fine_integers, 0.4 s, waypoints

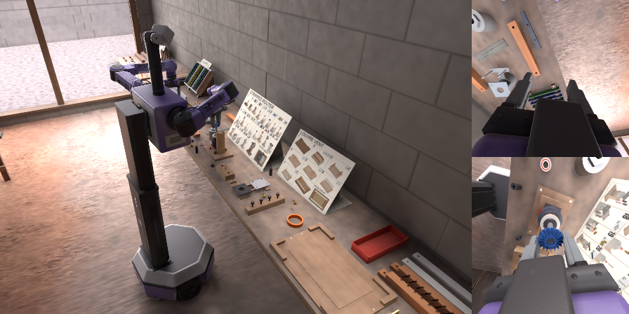R 436 117 204, 0 0 -100, 92 40 1, 46. L 329 502 288, 0 0 -100, -79 62 0, 69. Base. Camera -500 -1548 1131, 46 71 -52, 84 -55 -1
43558,11668,20375,17187,26286,89,4582,32931,50200,28790,-13727,28213,52,6866,0,0,0

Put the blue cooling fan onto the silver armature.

43605,11667,16415,17189,26288,103,3585,32936,50156,28813,-13727,28211,59,6866,3,1,5
